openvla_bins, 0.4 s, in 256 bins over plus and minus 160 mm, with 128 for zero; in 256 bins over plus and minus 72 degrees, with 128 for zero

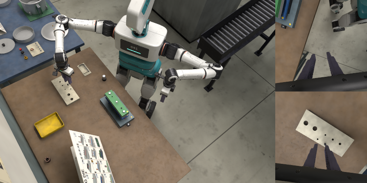R -498 -75 1597, -7 52 85, -87 -45 21, 26. L 172 40 1475, -7 52 85, 40 -77 50, 40. Base. Camera 1453, 7 -51 -86

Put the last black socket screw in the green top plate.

116 133 147 130 123 119 52 128 128 128 128 128 128 80 128 128 128
